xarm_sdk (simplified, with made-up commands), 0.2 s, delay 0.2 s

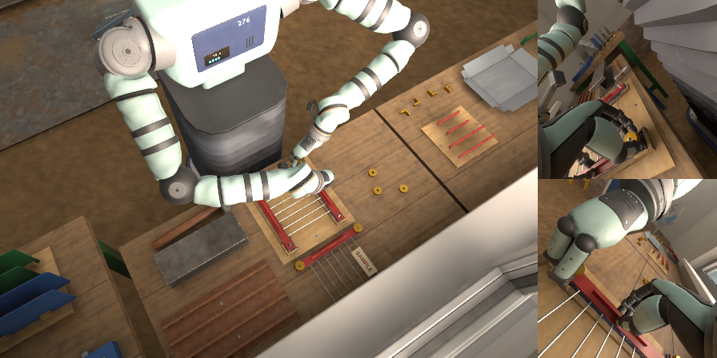R 417 91 32, 0 0 -100, 0 100 0, 1, tips 12 32 104, 20 46 105, 5 46 104. L 313 87 33, 0 -1 -100, -21 98 -1, 14, tips 15 -24 104, 20 -48 104, 4 -53 105. Base. Camera 709 -263 1001, -37 22 -90, 52 85 0
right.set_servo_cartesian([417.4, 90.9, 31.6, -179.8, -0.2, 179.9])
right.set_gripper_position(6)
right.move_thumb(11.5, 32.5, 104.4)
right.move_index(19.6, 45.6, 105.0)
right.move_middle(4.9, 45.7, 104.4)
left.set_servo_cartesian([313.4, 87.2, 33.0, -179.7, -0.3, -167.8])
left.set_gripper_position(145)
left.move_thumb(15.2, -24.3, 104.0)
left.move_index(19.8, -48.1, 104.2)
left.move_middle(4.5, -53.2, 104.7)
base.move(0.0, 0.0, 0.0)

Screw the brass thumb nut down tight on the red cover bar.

right.set_servo_cartesian([417.2, 90.2, 29.0, -179.8, -0.3, 179.9])
right.set_gripper_position(0)
right.move_thumb(13.5, 50.4, 97.3)
right.move_index(17.5, 35.3, 100.7)
right.move_middle(4.3, 37.5, 100.2)
left.set_servo_cartesian([318.0, 88.5, 32.7, -179.8, 0.0, -169.2])
left.set_gripper_position(0)
left.move_thumb(4.8, -53.6, 90.1)
left.move_index(17.8, -37.0, 100.2)
left.move_middle(4.5, -38.1, 98.7)
base.move(0.1, 0.0, 0.0)
